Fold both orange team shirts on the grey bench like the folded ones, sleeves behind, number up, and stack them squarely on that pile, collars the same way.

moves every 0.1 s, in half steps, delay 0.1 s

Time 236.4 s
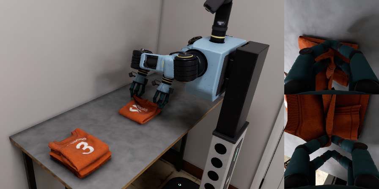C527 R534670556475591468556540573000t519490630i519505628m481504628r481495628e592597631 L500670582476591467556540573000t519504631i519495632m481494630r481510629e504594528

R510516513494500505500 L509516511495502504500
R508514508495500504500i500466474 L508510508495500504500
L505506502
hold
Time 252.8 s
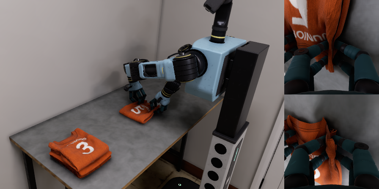C527 R530680563469592525573540444001t518490629i519507628m481508628r481491629e575608616 L506680581532592476427540556003t519511628i519492629m481490629r481509629e502605523

R498472495502500495500 L499472494505500502500
R498470495501500493500 L499470492504500500500
R498468495501500493500 L499470492506500499500
R495468494501500493500 L498468490506500499500
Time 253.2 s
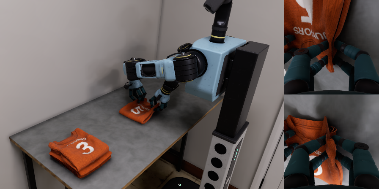C527 R530676562472593525574538445001t518490629i519507628m481508628r481491629e574606616 L506676580531593479427538557003t519511628i519492629m481490629r481510629e498603519

R494470492502500495500 L498468490506500499500
R494470492502500495500 L496468491506500499500
R496470491504502494500 L495470489506500499500
R494472492502502495500 L496472491506500499500
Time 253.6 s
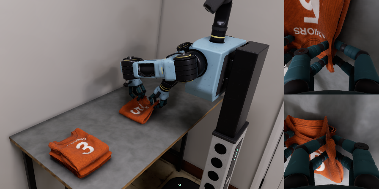C527 R529671561475593526576536445000t518490629i519507628m481508628r481491629e572604615 L505671579532593482427536558003t519511628i519492629m481490629r481510629e493601515

R494476492502500495500 L495476489506500499500
R496480491 L496480491
R497484493501500497500 L499484492
hold
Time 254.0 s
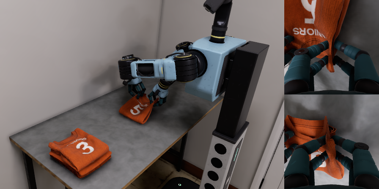C527 R528667560478594527576534445000t518490629i519507628m481508628r481491629e570603614 L504667578532594485427534559003t519511628i519492629m481490629r481510629e490599511

L501494497
hold
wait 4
L504498500
hold
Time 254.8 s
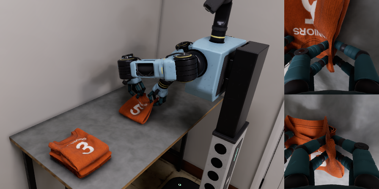C527 R528666560478594527576534445000t518490629i519507628m481508628r481491629e570602613 L504666577532594485427534559003t519511628i519492629m481490629r481510629e489598511

hold
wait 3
R500492496502500499500 L499494498502500499500
R499486492 L498486495
R494474487504500498500 L496474491505500498500
